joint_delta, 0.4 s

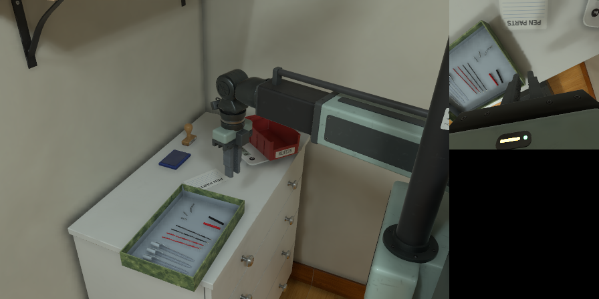R joints -75 136 0 -90 1, 222 633 920, 0 0 -100, 96 -28 0, 17. Torso joints 676. Camera -672 214 1587, 77 38 -52, 44 -90 -1

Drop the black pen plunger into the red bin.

R431486503502528500
